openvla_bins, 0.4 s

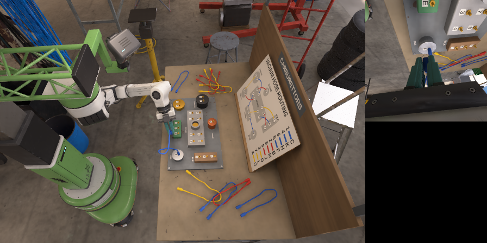R -64 52 1127, 23 87 44, 97 -25 0, 12. Base. Camera 1125, -7 -55 -84

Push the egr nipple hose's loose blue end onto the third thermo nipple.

149 109 173 115 139 166 1 128 128 128
